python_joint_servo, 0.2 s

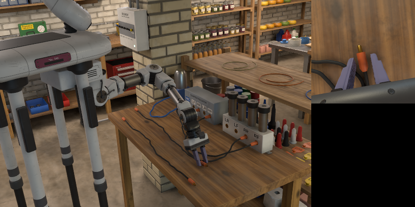R joints -5 93 108 115 -79 -50 -16, 508 -421 16, -5 -39 -92, -99 12 0, 30. Torso joints 646. Base. Camera -484 -1316 858, 59 71 -38, 75 -66 -6
arm.servo_j([-0.095, 1.620, 1.885, 2.003, -1.371, -0.869, -0.276])
arm.gripper.move(0.030)
torso.move(0.646)
base.move(0.000, 0.000, 0.000)

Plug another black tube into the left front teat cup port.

arm.servo_j([-0.088, 1.611, 1.891, 1.992, -1.362, -0.868, -0.277])
